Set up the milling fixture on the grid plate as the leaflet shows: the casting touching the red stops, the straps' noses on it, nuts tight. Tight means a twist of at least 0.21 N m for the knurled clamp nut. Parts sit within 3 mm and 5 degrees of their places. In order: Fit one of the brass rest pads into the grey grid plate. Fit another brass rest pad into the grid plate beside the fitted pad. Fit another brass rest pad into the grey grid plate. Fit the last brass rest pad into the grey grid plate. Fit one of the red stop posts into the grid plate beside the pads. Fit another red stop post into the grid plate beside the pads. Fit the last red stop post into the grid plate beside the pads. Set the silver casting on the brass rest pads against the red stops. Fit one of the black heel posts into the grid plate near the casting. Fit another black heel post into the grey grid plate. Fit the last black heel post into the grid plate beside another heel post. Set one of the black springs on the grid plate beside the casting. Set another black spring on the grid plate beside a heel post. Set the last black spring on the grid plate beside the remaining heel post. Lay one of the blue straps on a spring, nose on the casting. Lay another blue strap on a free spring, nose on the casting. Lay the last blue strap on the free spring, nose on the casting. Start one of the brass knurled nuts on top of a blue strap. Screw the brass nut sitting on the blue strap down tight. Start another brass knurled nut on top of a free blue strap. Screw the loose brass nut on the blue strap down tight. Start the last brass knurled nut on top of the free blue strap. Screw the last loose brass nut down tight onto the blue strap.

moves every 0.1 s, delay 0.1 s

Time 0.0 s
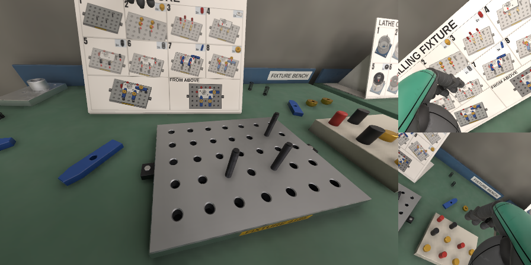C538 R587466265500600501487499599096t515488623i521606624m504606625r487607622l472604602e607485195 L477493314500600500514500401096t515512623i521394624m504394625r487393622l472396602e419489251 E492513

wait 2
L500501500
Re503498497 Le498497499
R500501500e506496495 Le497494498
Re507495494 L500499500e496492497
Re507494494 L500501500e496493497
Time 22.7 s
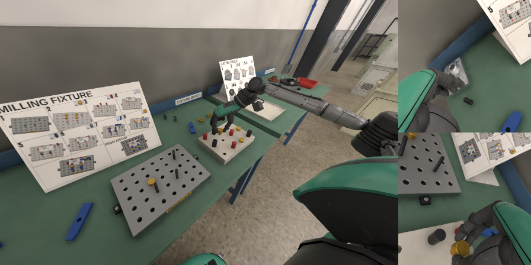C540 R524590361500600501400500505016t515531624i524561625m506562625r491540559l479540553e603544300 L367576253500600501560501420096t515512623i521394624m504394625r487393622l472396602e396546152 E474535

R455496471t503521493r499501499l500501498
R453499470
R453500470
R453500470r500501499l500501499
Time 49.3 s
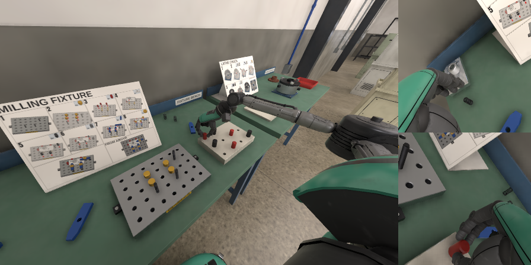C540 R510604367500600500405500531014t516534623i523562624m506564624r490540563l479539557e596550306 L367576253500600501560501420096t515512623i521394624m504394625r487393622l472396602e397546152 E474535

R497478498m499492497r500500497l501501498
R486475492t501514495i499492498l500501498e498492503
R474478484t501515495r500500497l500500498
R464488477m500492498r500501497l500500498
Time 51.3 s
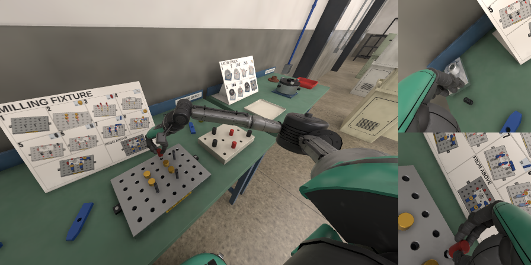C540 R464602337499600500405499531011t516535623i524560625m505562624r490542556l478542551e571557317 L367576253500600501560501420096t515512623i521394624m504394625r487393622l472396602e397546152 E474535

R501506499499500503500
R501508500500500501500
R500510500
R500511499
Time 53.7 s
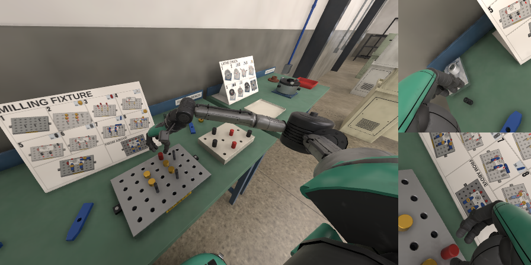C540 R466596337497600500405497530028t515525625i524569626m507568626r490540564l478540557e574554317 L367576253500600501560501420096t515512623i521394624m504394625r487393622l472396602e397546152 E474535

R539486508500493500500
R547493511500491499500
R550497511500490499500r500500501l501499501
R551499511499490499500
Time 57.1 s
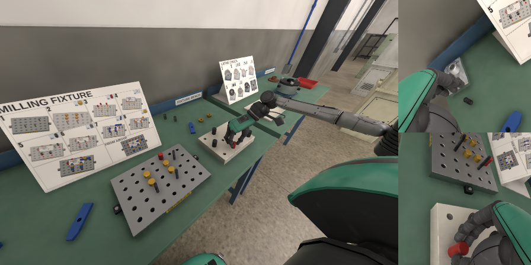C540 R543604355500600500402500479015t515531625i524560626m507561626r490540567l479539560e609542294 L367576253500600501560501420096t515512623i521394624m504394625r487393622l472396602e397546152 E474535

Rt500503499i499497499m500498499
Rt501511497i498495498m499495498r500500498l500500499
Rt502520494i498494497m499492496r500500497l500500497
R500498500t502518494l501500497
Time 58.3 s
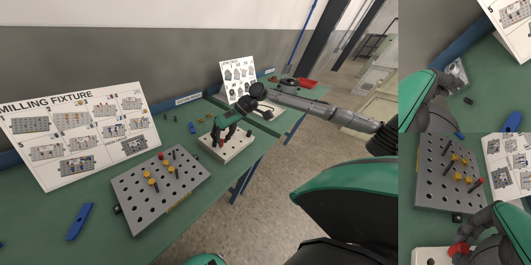C540 R521594345500600500402500479011t515533624i525557626m506560625r490540558l479540553e606543298 L367576253500600501560501420096t515512623i521394624m504394625r487393622l472396602e397546152 E474535

R451500477e484507517
R451500477e481511518
R451500477m500488495r499501499l500501499
R451500477
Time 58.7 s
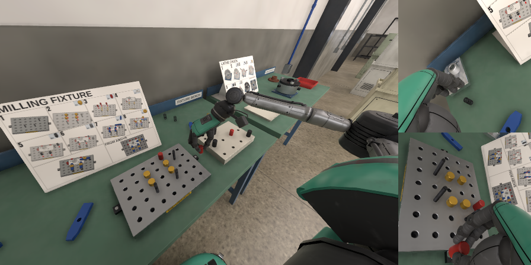C540 R502594336501600500402500479010t515534624i525557625m505560626r490541557l479541551e600546303 L367576253500600501560501420096t515512623i521394624m504394625r487393622l472396602e397546152 E474535

R451500477
R451500477r500502499
R451500477
R451500477
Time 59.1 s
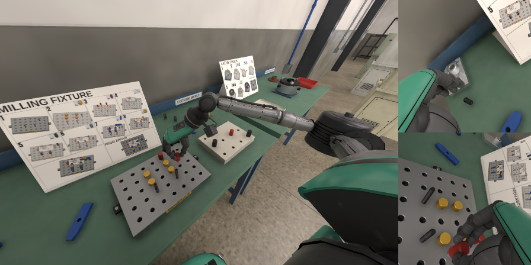C540 R481594325500600499402500479010t515534624i525557625m505560626r490542556l478542551e586552312 L367576253500600501560501420096t515512623i521394624m504394625r487393622l472396602e397546152 E474535

R451500477e458506516
R451500477e456504514
R452502478e455506510
R456506480e458506506
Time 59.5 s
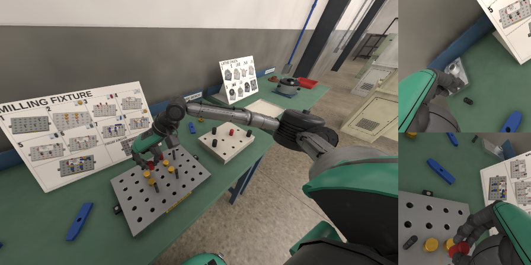C540 R459594315500600499402500479010t515534624i525557625m505560626r490543556l478542551e568555319 L367576253500600501560501420096t515512623i521394624m504394625r487393622l472396602e397546152 E474535

R470514486
R485520493
R496515498
hold
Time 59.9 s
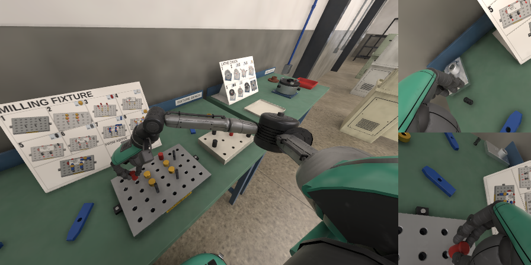C540 R448601310500600499402500479010t515534624i525557625m505560626r490543556l478542551e555559320 L367577253500600501560501420096t515512623i521394624m504394625r487393622l472396602e397546152 E474535

R501500500501500500500
hold
hold
R500501500499500501500t501520492i497489496m501488494
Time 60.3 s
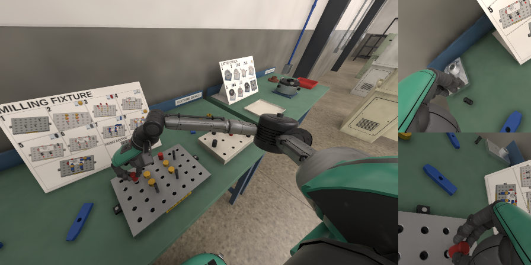C540 R448602310500600500402500479010t515534624i525557625m505560626r490543556l478542551e554559320 L367577253500600501560501420096t515512623i521394624m504394625r487393622l472396602e397546152 E474535

R500503500
R501506500
R500508500
R500510500
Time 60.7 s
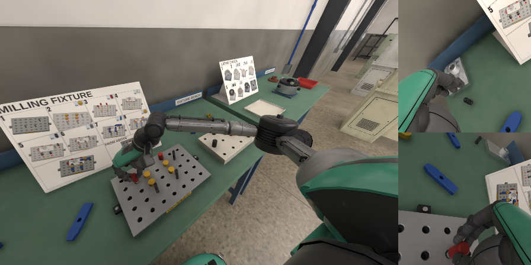C540 R448604310500600499402499479010t515533624i524556625m507560626r490543556l478542551e555560320 L367577253500600501560501420096t515512623i521394624m504394625r487393622l472396602e397546152 E474535

R500511499
R501507500500500501500
hold
hold
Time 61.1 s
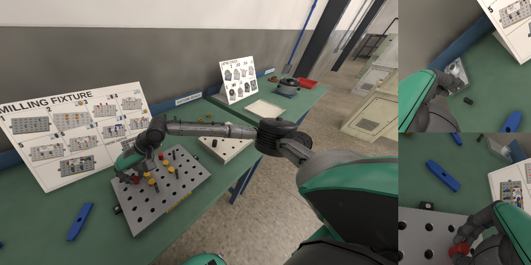C540 R448607310499600499402498479010t514533624i524556625m507560625r490543556l478542551e555562319 L367577253500600501560501420096t515512623i521394624m504394625r487393622l472396602e397546152 E474535

hold
R500501500t501517495i498493497m499491496
Rt500506499i499498499m500497499
Rt500499500i500501500m500501500
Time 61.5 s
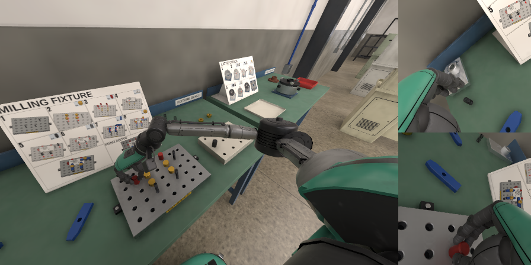C540 R448607310499600499402498479011t514532624i524556625m506560625r490543556l478542551e555562319 L367577253500600501560501420096t515512623i521394624m504394625r487393622l472396602e397546152 E474535

Rt500499500i500501500
Rt500498500i500502500m500502500
Rt500498500i500502500m500502500
Rt500495500i500507500m500506500r500499501l500499501
Rt501490500i500514500m500511500r500499502
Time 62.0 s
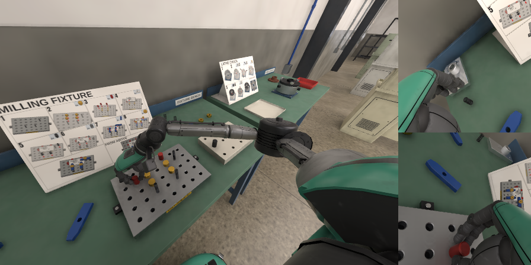C540 R448607310499600499402499479017t514529624i524559625m507563626r490543556l478542551e555562319 L367577253500600501560501420096t515512623i521394624m504394625r487393622l472396602e397546152 E474535

Ri499513500r500498506l500499504
Rt501495500r500499504l501499504
Rr500498507l501499506
Rr500499505
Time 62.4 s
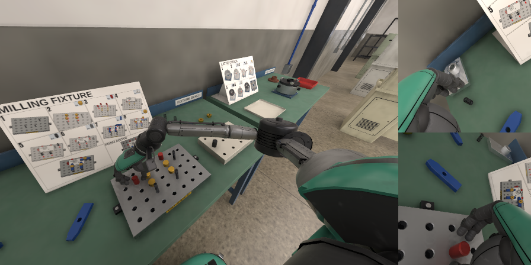C540 R448607310499600499402499479038t515520625i524573625m507573626r490541561l478540555e555562319 L367577253500600501560501420096t515512623i521394624m504394625r487393622l472396602e397546152 E474535

R500498500l500499504
R500488501r500500502l500500502
R502477502
R511471508
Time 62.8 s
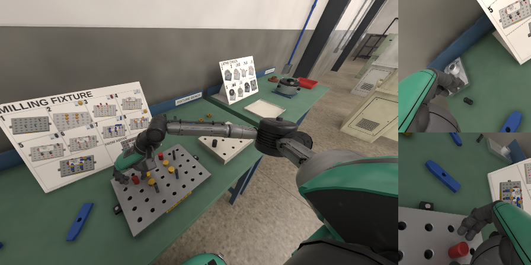C540 R448605310499600499402499479038t515520625i523573625m507573626r490540565l478539559e555561319 L367577253500600501560501420096t515512623i521394624m504394625r487393622l472396602e397546152 E474535

R522472514
R533480522
R540489527
R544495530e537490493
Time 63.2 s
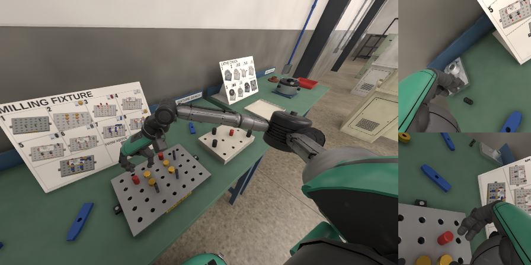C540 R456594316498600500402498479038t515520625i523573625m507573626r490540566l478539559e564557320 L367577253500600501560501420096t515512623i521394624m504394625r487393622l472396602e397546152 E474535

R545497531
R545498532500500499500
R545499532
R546499531
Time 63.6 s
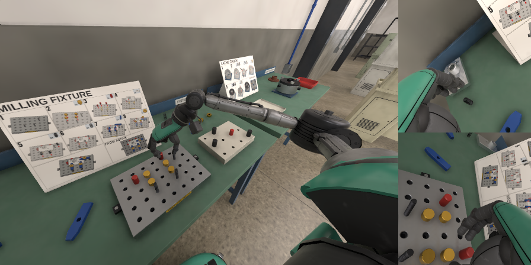C540 R478592331499600500402499479038t515520625i523573625m507573626r490540566l478539559e583552314 L367576253500600501560501420096t515512623i521394624m504394625r487393622l472396602e397546152 E474535

R546499531
R546498532
R545498532e517490490
R545499531
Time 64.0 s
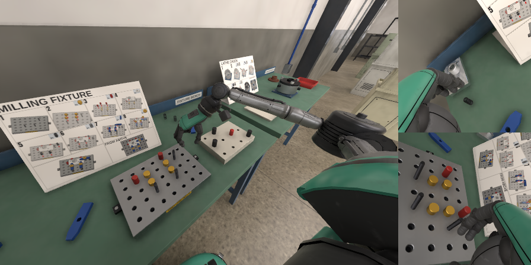C540 R498592345499600500402499479038t515520625i523573625m507573626r490540566l478539559e593549308 L367576253500600501560501420096t515512623i521394624m504394625r487393622l472396602e397546152 E474535

R545499531500500499500
R546499531
R546498532
R545498532
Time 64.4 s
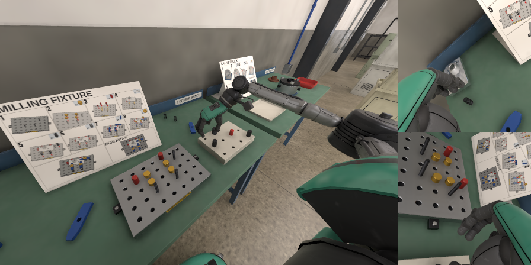C540 R518591359499600500402499479038t515520625i523573625m507573626r490540566l478539559e597547306 L367576253500600501560501420096t515512623i521394624m504394625r487393622l472396602e397546152 E474535

R545499532
R544501531
R541504529e493499505
R529513520e493500506
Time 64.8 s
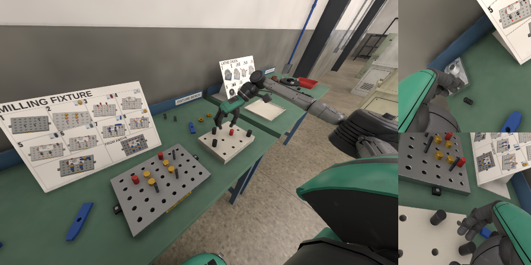C540 R537591373499600499402499479038t515520625i523573625m507573626r490540566l478539559e595547307 L367576253500600501560501420096t515512623i521394624m504394625r487393622l472396602e397546152 E474535

R515520510
R505515504
R501505501
R500500500501500499500
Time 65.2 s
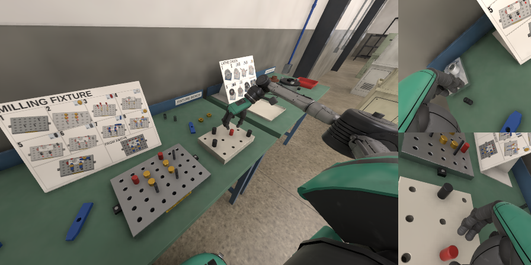C540 R544597377499600499402499479038t515520625i523573625m507573626r490540566l478539559e594548308 L367576253500600501560501420096t515512623i521394624m504394625r487393622l472396602e397546152 E474535

hold
R500500499t500503500i500497500m500497500
R500503499t500505500i500495500m500494500
R500506498t500505500i500495500
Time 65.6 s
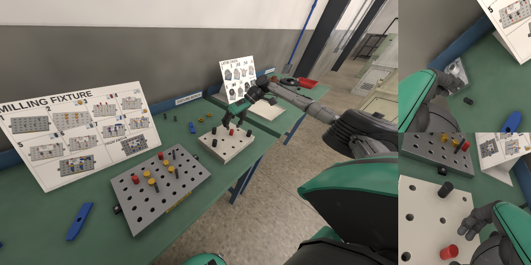C540 R544597377500600500402500479037t515521625i523573625m507573626r490540566l478539559e594548308 L367576253500600501560501420096t515512623i521394624m504394625r487393622l472396602e397546152 E474535

R500510498t500505500i500495500m500495500
R500512499t500505499m500497499
R500511500t500501500m500498500
R500508500t500504499i500497499m500497499
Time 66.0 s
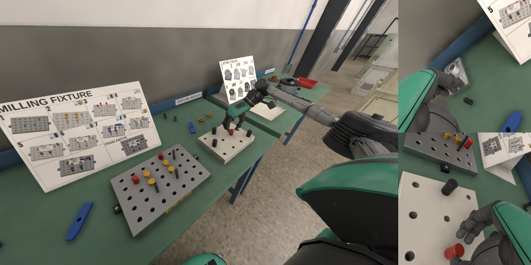C540 R544602376500600500402500479023t515528624i523566625m507566625r490540566l478539559e594550307 L367576253500600501560501420096t515512623i521394624m504394625r487393622l472396602e397546152 E474535

Rt500499500i500499500m500500501
Rm500501500
Ri500501500
R500500500i500501500
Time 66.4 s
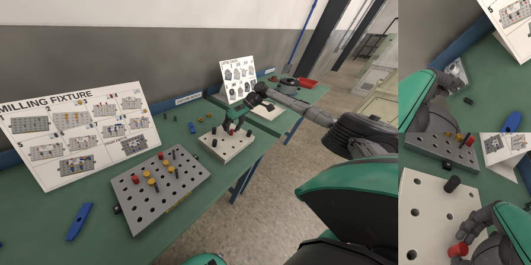C540 R544604376500600500402500479023t515527624i523565625m507566625r490540566l478539559e594550307 L367576253500600501560501420096t515512623i521394624m504394625r487393622l472396602e397546152 E474535

Rt500502500i500497500m500497500
Rt500504500i500496500m500495500
Ri500495500
Rt500504500i500495500m500495500
Rt500499500i500496500m500495500
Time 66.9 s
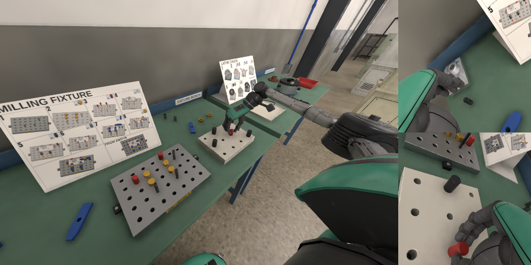C540 R544604376500600500402500479016t515530624i524561625m507562625r490540566l478539559e594550307 L367576253500600501560501420096t515512623i521394624m504394625r487393622l472396602e397546152 E474535

Ri500495500m500499500
Rt500505499i500498499m500498499
Rt501515496i499496498m499496497r500501498l500500498
Rt502521494i498494497m499492496r500500497l501500497
Rt501515495i499495498m499494497
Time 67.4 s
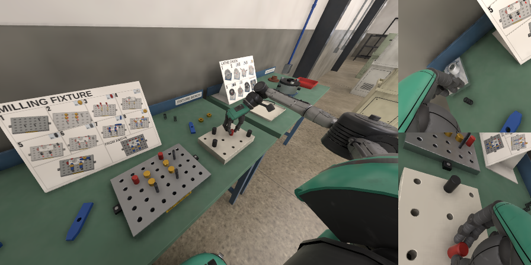C540 R544604376500600500402500479013t515531624i524559625m506560625r490540566l478539559e594550307 L367576253500600501560501420096t515512623i521394624m504394625r487393622l472396602e397546152 E474535

R500498500t501514496i499493498m500493497r500500497l501501498
R500488500t501513496r500500497l501500498
R497478499m500492497l500500498
R487474493r500500497l500500498
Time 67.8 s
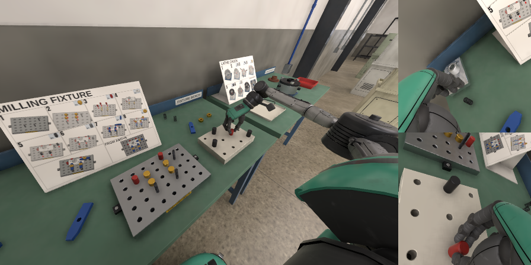C540 R544600376500600500402500479012t516533624i524559625m506560625r490540561l479540555e594549307 L367576253500600501560501420096t515512623i521394624m504394625r487393622l472396602e397546152 E474535

R476474486
R465481481t501516495i498492497m500491496r500501497l500501498
R458489477t501518494i498491497m500490496l500501498
R455493475t501519493i498490496m499490495r500501498
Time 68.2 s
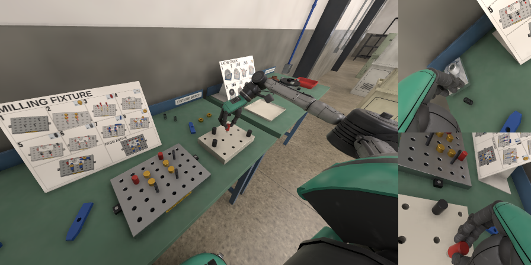C540 R534592371501600501402501479012t516533624i524559625m506560625r490540559l479540553e595547307 L367576253500600501560501420096t515512623i521394624m504394625r487393622l472396602e397546152 E474535

R454493475l500501498e495499504
R454493475r499501499e492500506
R455492475e489501508
R454493475e487502509
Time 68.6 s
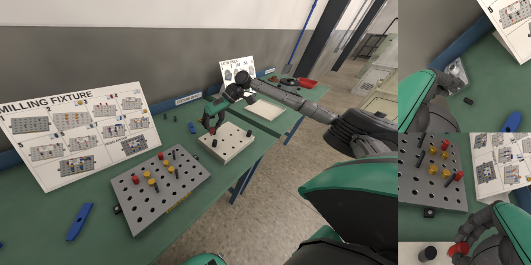C540 R514589360501600500402501479011t515533624i524558625m505559625r490541557l478541551e593548308 L367576253500600501560501420096t515512623i521394624m504394625r487393622l472396602e397546152 E474535

R454493475r500501499
R455493475
R455493475
R454493476500499500500
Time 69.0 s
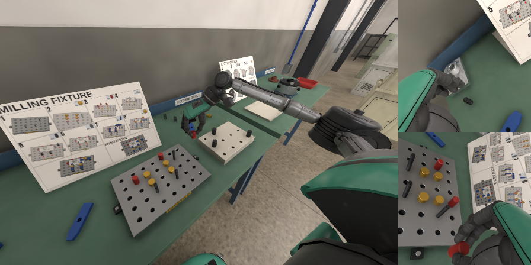C540 R494587349501600500402501479011t515533624i524558625m505559625r490542556l478542551e586549313 L367577253500600501560501420096t515512623i521394624m504394625r487393622l472396602e397546152 E474535

R454493475e472501514
R454493475e471499513
R455493475e469500511
R456495476e468501509
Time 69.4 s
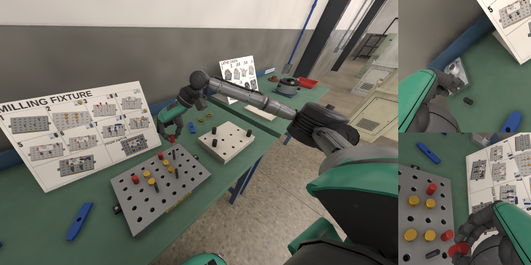C540 R474583338501600500402501478011t515533624i524558625m505559625r490543556l478542551e574550318 L367576253500600501560501420096t515512623i521394624m504394625r487393622l472396602e397546152 E474535

R457500477e467501508
R462510479
R468520482
R477529487
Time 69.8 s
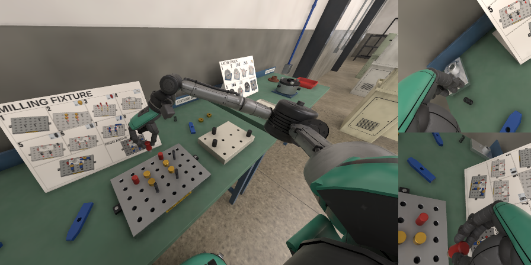C540 R456584328501600500402501478011t515533624i524558625m505559625r490543556l478542551e560551322 L367576253500600501560501420096t515512623i521394624m504394625r487393622l472396602e397546152 E474535

R486533492
R493532496
R497526498
R500515499
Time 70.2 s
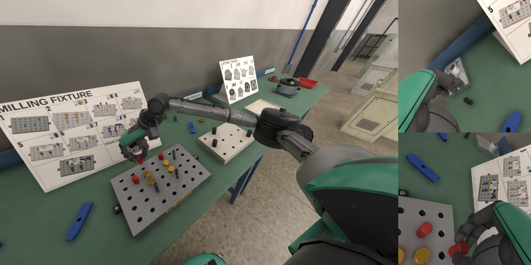C540 R448599324501600500402501478011t515533624i524558625m505559625r490543556l478542551e554558320 L367576253500600501560501420096t515512623i521394624m504394625r487393622l472396602e397546152 E474535

hold
hold
hold
R501501500500500501500
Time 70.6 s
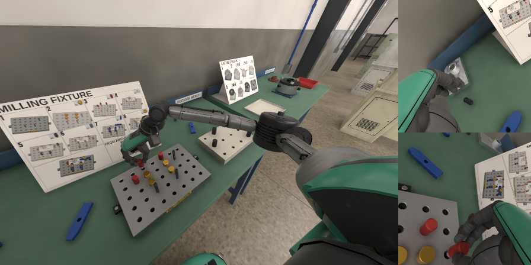C540 R448602324500600500402500478011t515533624i524558625m505559625r490543556l478542551e554558320 L367576253500600501560501420096t515512623i521394624m504394625r487393622l472396602e397546152 E474535

R501502500
R501505500500500501500
R501507500
R500510500
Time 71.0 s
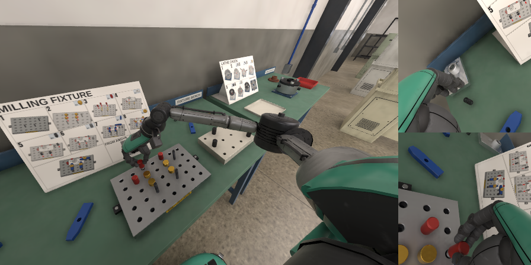C540 R449603324499600500402499478011t515533624i524558625m505559625r490543556l478542551e555559320 L367576253500600501560501420096t515512623i521394624m504394625r487393622l472396602e397546152 E474535

R500511500
R500507500t500519493r500501500
hold
hold
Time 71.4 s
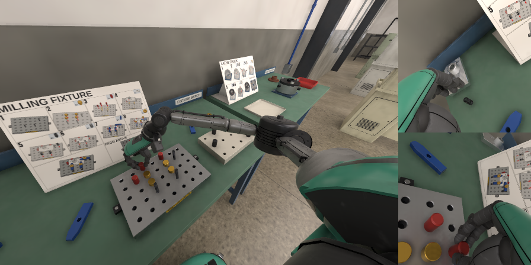C540 R449607324499600500402499478011t515533624i524558625m505559625r490543556l478542551e555561319 L367576253500600501560501420096t515512623i521394624m504394625r487393622l472396602e397546152 E474535

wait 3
Li501500500r500508501l500501501
Li502500500m501500500r500538496l502520507
Lm502500500r502563471l505552499
Li502500500r502555450l507563472
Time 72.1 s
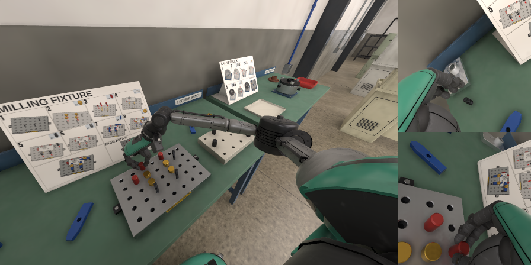C540 R449607324499600500402499478011t515533624i524558625m505559625r490543556l478542551e555561319 L367576253500600501560501420096t515512623i522395624m504394625r487417621l473407607e397546152 E474535

Lr502528451l505543452
Lr501506472
Ll500500481
Lr500499497
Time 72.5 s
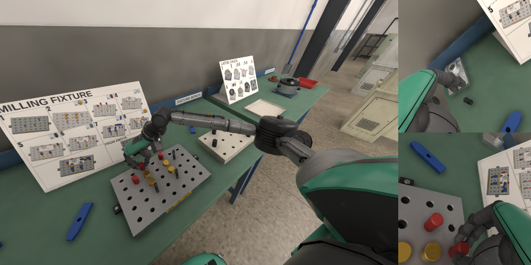C540 R449607324499600500402499478011t515533624i524558625m505559625r490543556l478542551e555561319 L367576253500600501560501420096t515512623i524395624m506394625r490460569l478461563e397546152 E474535

Rt500510497i499495498m500495498 L497501502500498500500r500500498l501500498
Rt500501500i500499500m500499500 L492503506500493500500
R501494500t500499500i500501500m500501500 L486505511500487500500r500500499
R501483500500501500500t500499500i500502500m500502500e502490503 L479508517500482500500
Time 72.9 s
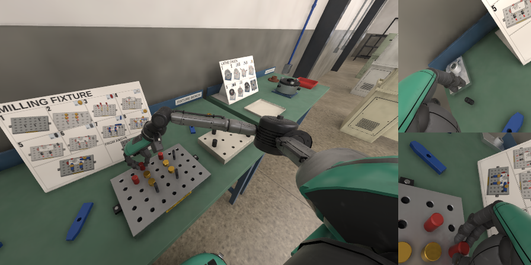C540 R449607324499600500402499478013t515531624i524559625m505560625r490543556l478542551e555561320 L365577255500600501566501425096t515512623i524395624m506394625r490460566l479461560e394544155 E474535

R509474503500504500500t500499500i500502500m500502500 L475510520500479500500
R524473506500509500500t500498500i500503500m500503500 L473510521500477500500
R537478508499515500500t500492500i500510500m500509500r500498503l500499503 L473510521500476501500
R544485510499518500500t500489500i500513500m500511500r500499503 L473510521499476501500
